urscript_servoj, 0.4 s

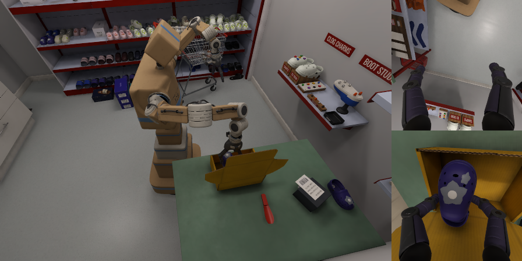R joints 128 35 -139 92 -78 23 123, 398 -426 131, -9 -23 -97, 97 18 -14, 60, tips 0 -41 146, 0 35 147. L joints 127 40 -99 116 -84 23 102, 381 242 220, 15 -9 -98, -41 90 -14, 126, tips 0 75 146, 0 -74 147. Torso joints 466. Base. Camera 242 -916 961, -2 65 -76, 100 1 -2
servoj([2.2312, 0.6181, -2.4218, 1.6087, -1.3563, 0.3979, 2.1536]) # right
rq_move(134) # right
set_thumb([0.000, -0.041, 0.146]) # right
set_index([0.000, 0.035, 0.147]) # right
servoj([2.2168, 0.6921, -1.7254, 2.0160, -1.4603, 0.4009, 1.7747]) # left
rq_move(0) # left
set_thumb([0.000, 0.075, 0.146]) # left
set_index([0.000, -0.074, 0.147]) # left
set_torso([0.466])
set_base([0.000, 0.000, 0.0000])

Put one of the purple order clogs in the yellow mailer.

servoj([2.0777, 0.6390, -2.4200, 1.5908, -1.2594, 0.2854, 2.1808]) # right
rq_move(165) # right
set_thumb([0.000, -0.026, 0.144]) # right
set_index([0.000, 0.015, 0.143]) # right
